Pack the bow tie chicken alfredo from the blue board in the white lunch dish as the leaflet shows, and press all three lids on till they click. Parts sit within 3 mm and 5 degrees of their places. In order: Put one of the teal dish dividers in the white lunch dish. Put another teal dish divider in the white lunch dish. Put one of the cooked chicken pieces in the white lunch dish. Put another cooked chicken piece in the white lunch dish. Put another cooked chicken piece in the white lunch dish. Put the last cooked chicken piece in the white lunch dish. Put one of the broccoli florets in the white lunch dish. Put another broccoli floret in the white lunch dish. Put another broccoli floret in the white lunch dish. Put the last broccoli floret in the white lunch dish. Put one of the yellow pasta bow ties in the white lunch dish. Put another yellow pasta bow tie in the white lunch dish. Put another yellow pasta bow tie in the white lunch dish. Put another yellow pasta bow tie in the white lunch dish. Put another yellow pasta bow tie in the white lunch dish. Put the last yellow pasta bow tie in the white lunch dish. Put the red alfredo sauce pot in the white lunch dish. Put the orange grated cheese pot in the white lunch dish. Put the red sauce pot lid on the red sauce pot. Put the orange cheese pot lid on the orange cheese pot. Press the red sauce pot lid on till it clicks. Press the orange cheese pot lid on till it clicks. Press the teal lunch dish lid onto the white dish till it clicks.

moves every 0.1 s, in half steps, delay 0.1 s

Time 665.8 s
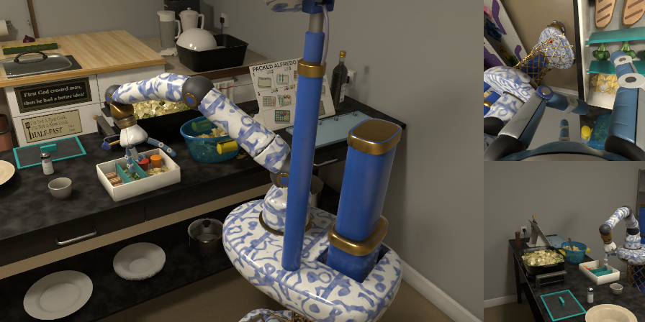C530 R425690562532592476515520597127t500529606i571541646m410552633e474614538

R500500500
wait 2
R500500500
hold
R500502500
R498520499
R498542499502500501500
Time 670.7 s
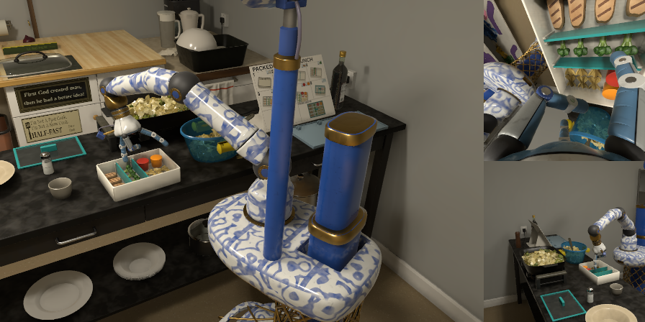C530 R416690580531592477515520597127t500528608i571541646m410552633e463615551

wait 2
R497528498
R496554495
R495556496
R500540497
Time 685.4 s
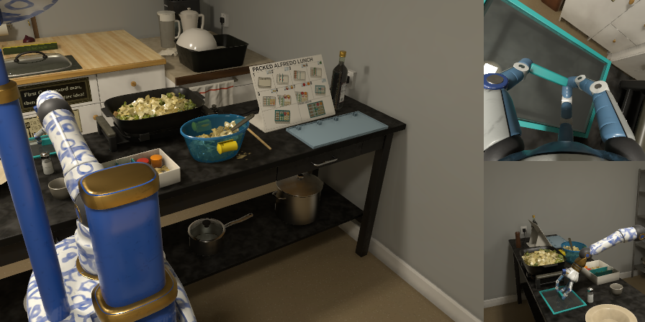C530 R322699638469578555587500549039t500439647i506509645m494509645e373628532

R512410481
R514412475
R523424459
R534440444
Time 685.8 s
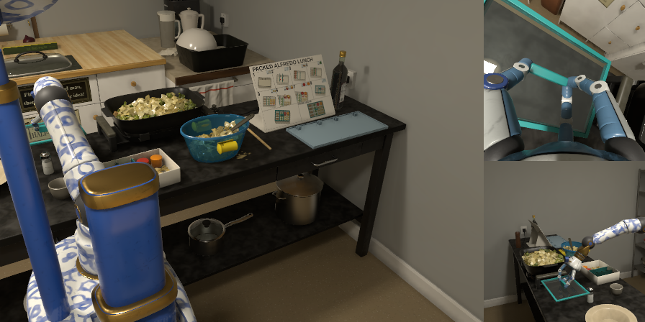C530 R325682632469578555587500549039t500439647i506509645m494509645e376615525

R541458427
R545476422
R548488419
R549492417
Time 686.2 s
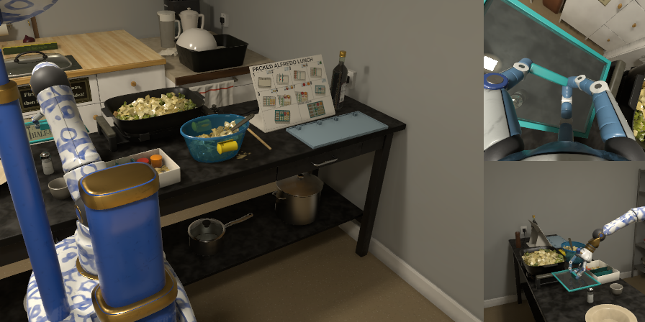C530 R336676614469577555587500549039t500439647i506509645m494509645e384598512

R551492417
R556494421
R561496425499498497500
R566500430
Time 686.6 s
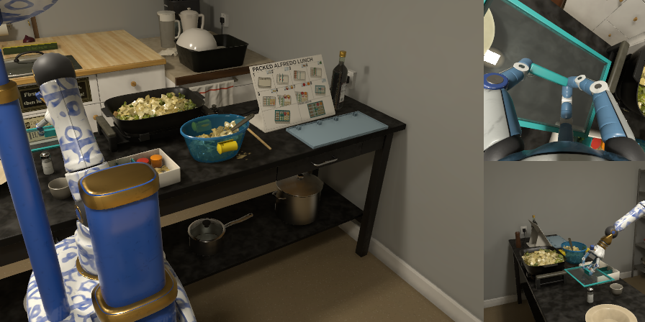C530 R346675600469577555587499550039t500439647i506509645m494509645e394587499

R569502433
R572502436
R572502436
R573504439498498499500
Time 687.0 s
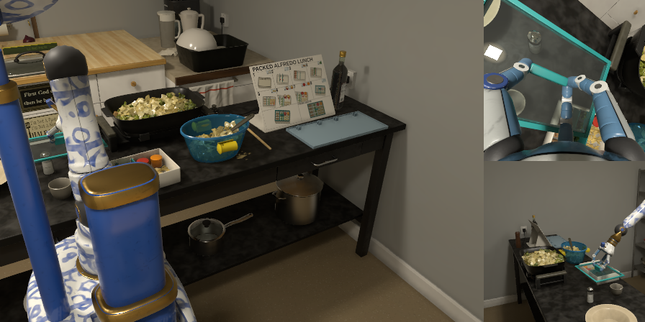C530 R361675586469577555587499550039t500439647i506509645m494509645e405580489

R579506449
R586508460
R589512477499498497500
R591514497
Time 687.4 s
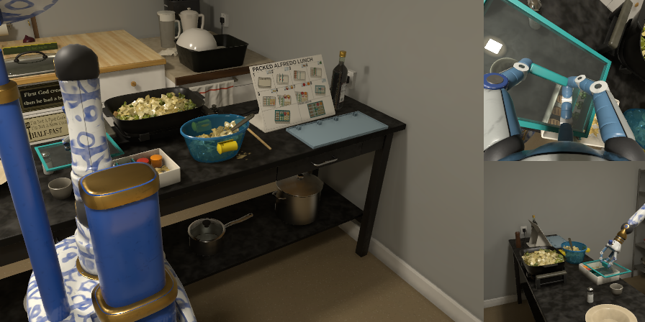C530 R378676578469577555586498551039t500439647i506509645m494509645e414578481

R592516514
R591516524
R590516528500500500500
R590516528
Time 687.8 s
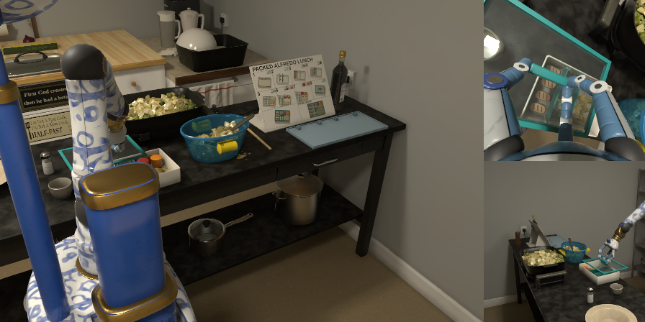C530 R400680583469578555586498552039t500439647i506509645m494509645e417579485

R590516528
R586514527
R571512522
R552508516
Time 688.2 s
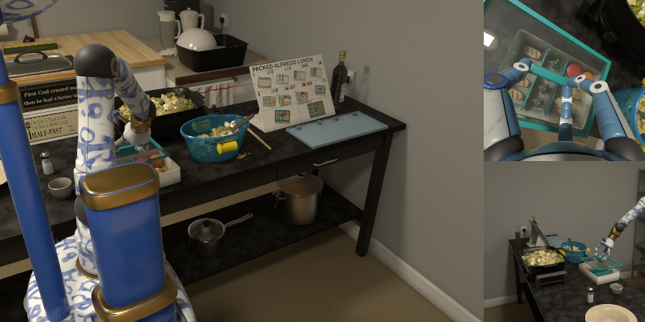C530 R415683588469578555586498552039t500439647i506509645m494509645e421581493

R527504508
hold
hold
hold
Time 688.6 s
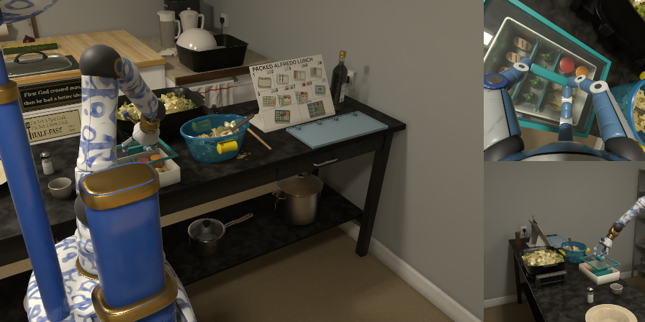C530 R418684589469578555586498551039t500439647i506509645m494509645e422582495

hold
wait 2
R504518501501500498500
R508536502501502496500
R508536502
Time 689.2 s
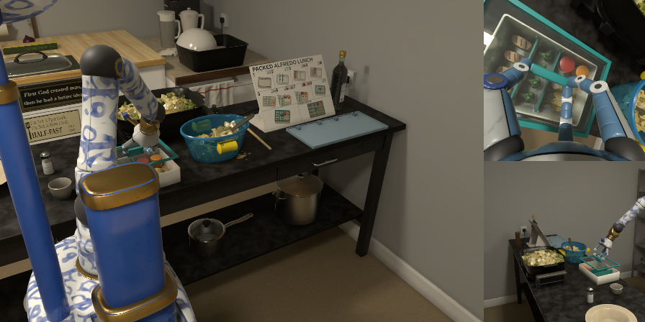C530 R419688589471578555586496551039t500439647i506509645m494509645e422583497

R504522499
R501510498
hold
hold
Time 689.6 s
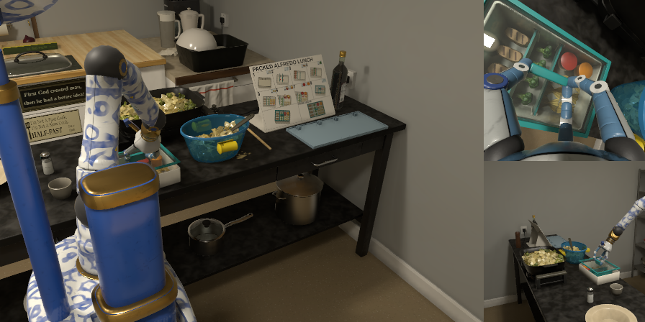C530 R420691589471578555586496550039t500439647i506509645m494509645e423583500

R500498500
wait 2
R500508500
R500518500500498500500
R500520500
R500514500
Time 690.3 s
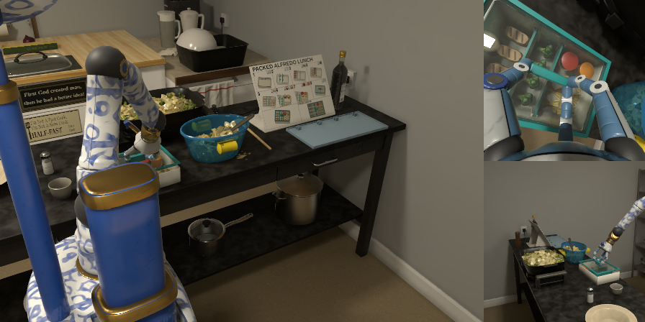C530 R420693589471578555586496551039t500439647i506509645m494509645e424584502

R500512500
R500510500
hold
hold
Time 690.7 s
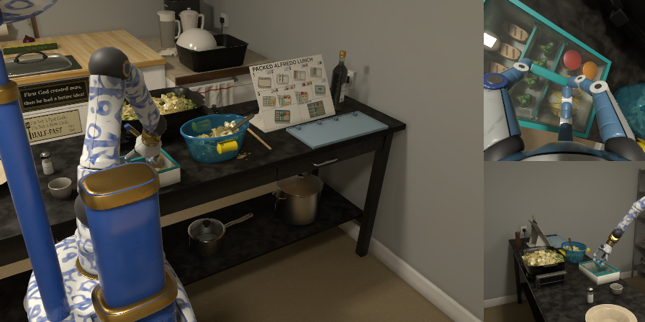C530 R420696589471578555586496551039t500439647i506509645m494509645e424585503

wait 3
R500506500
R500512500
R500516500
R500520500
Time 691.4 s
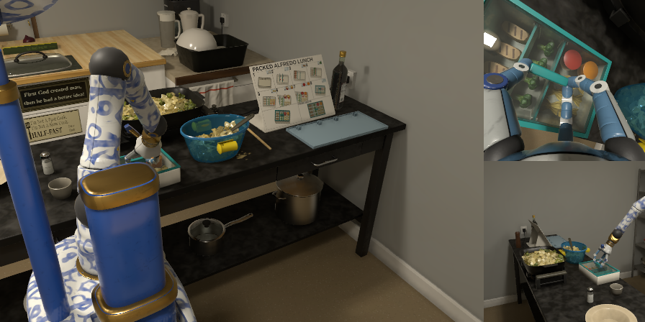C530 R420696589471578555586496551039t500439647i506509645m495509645e424585504

R497518501501500498500
R497516501
hold
hold
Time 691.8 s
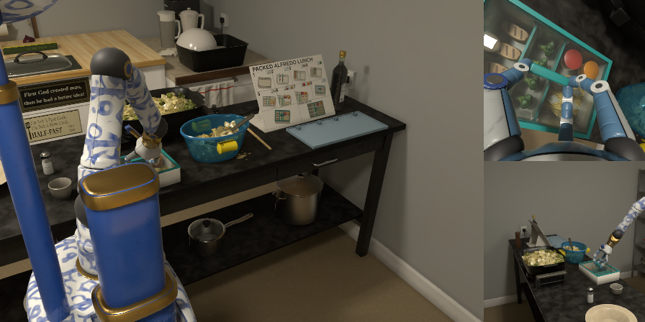C530 R420697589470577556586497551039t500440647i507509645m496510644e425586504

hold
R499522504
R499526504
hold
R497522503
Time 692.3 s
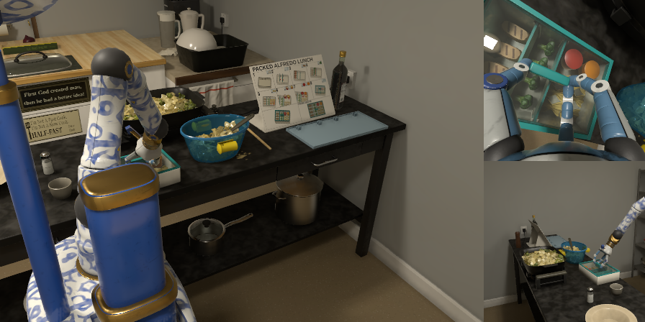C530 R420697589469577556586497551039t500439647i509509645m498509643e425586505

hold
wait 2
R497522503
R497524503
hold
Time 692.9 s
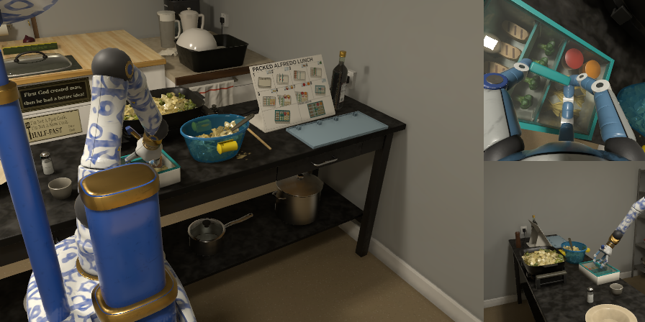C530 R420698589469577556586498550040t500440647i510509646m499510642e425586505

hold
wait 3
R496510505
R496502505
R496500505
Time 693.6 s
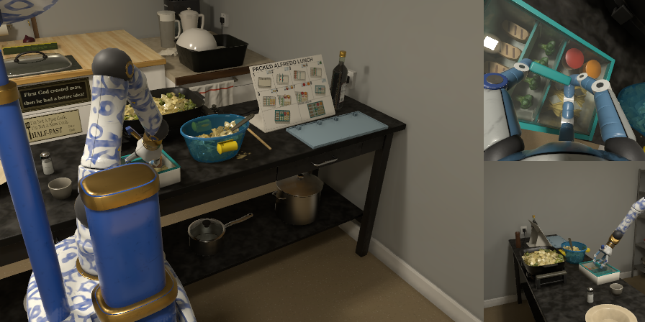C530 R420698589470577556586498550040t500440647i509509646m499510642e425586505

hold
R499504504
hold
hold
Rt500497502i506503500m491505501
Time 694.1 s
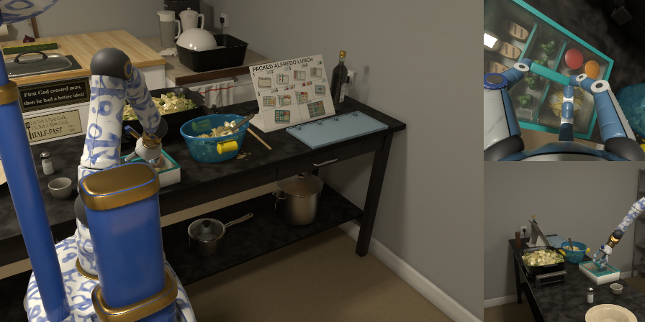C530 R420697589470578556586496551039t500440647i508510646m498510643e425586504

Rt500498502i508505499m492505500
Rt500501503m492504499
Rt500500503i508503500m491505500
Rt500498502i500499501m497502501
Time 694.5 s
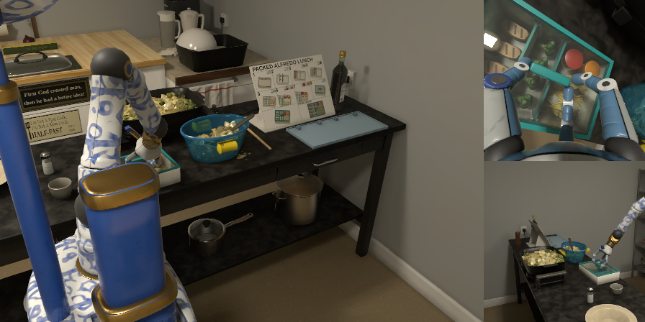C530 R420697589470578555586496551052t500438650i516514645m490514642e425586504

Rt500493500i496498501m500500502
Rt500485497m504498502
Rt500479494i496498500m506497501
Rt500475491m506497501
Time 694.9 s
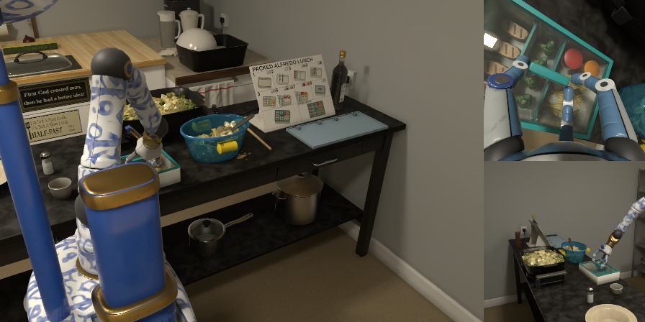C530 R420698589470578555586496551056t500425648i513512646m493514644e425586505

Rt500479491m502498502
Rt500493498m497500502
Rm492502501
Rt500503503m490502499
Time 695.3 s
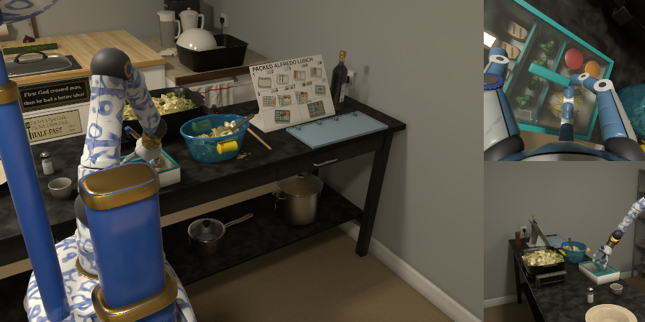C530 R419698590471578556586495551065t500408642i512511646m495512645e424586505

Rt500502502
R502486501t500502501m490502499
R507458504m489504502
R509430505i500499500m495501502
